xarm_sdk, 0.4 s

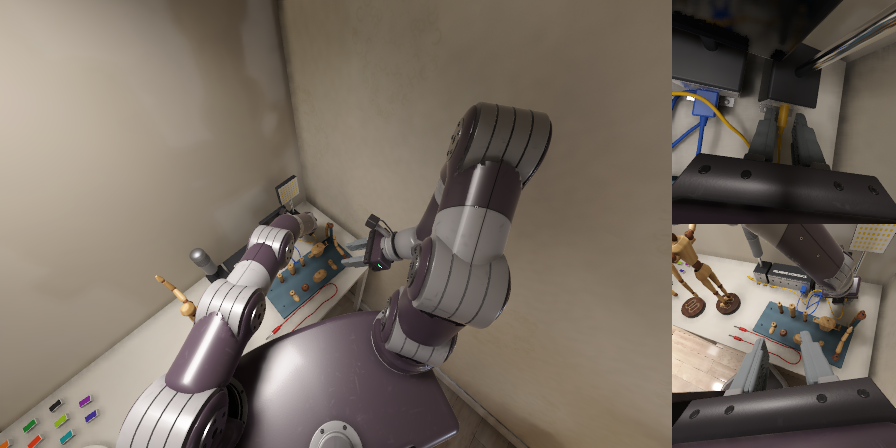R 304 -172 311, 43 62 -66, 83 -56 1, 41. L 616 -97 57, 55 -1 -84, 43 -85 29, 23. Base. Camera 11 -26 921, 54 -19 -82, -34 -94 0
right.set_servo_cartesian([303.6, -172.0, 310.9, 179.3, -48.7, 56.1])
right.set_gripper_position(367)
left.set_servo_cartesian([616.2, -97.2, 57.2, 160.8, -27.7, 36.2])
left.set_gripper_position(206)
base.move(0.0, 0.0, 0.0)

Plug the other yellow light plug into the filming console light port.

right.set_servo_cartesian([303.1, -172.1, 311.1, 179.3, -48.7, 56.1])
left.set_servo_cartesian([562.5, -82.2, 136.8, 171.7, -29.8, 27.5])
left.set_gripper_position(265)
base.move(0.1, 0.1, 0.0)
